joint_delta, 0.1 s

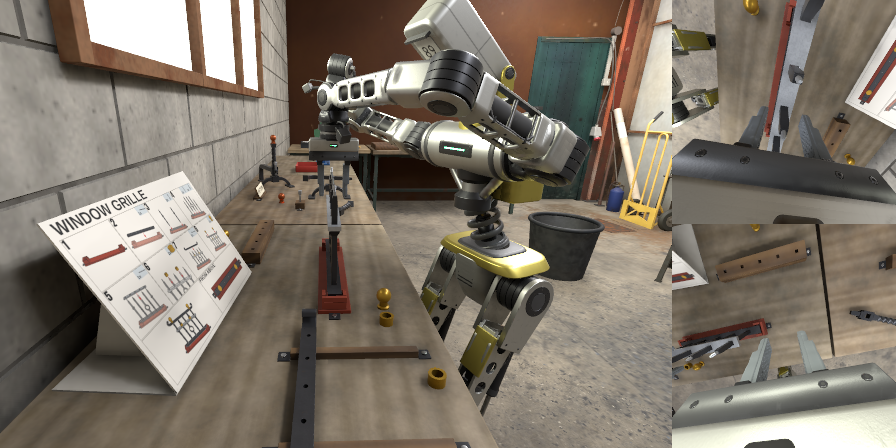R joints 129 75 -88 120 -71 115 -112, 324 -331 323, 19 -7 -98, -35 -94 0, 38. L joints 116 3 -101 82 -62 85 -36, 409 -59 225, 0 -1 -100, 93 -36 0, 44. Torso joints 416. Base. Camera 729 725 408, -37 -88 -30, -92 38 1

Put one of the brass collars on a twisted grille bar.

L532527517516504544455500
